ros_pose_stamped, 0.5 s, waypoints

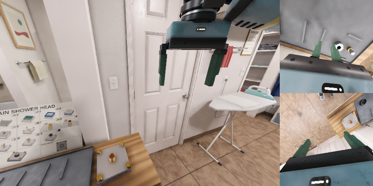R 418 -106 487, 0 0 -100, 0 100 0, 110. L 356 651 89, -1 -1 -100, -52 85 0, 30. Base. Camera 180 3 545, 93 3 -36, 3 -100 0
right_pose: {position: {x: 0.4184, y: -0.1064, z: 0.4870}, orientation: {x: 0.000, y: 1.000, z: 0.001, w: 0.001}}
right_gripper: {position: 0.1100}
left_pose: {position: {x: 0.3560, y: 0.6508, z: 0.0894}, orientation: {x: 0.271, y: -0.963, z: 0.002, w: 0.004}}
left_gripper: {position: 0.0303}
base: {forward: 0.0000, left: 0.0000, turn_left: 0.000}

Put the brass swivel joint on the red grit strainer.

right_pose: {position: {x: 0.4184, y: -0.1060, z: 0.4867}, orientation: {x: -0.001, y: 1.000, z: 0.001, w: 0.000}}
left_pose: {position: {x: 0.3203, y: 0.7617, z: 0.0894}, orientation: {x: 0.261, y: -0.965, z: -0.002, w: -0.001}}
base: {forward: -0.0001, left: 0.0004, turn_left: 0.000}
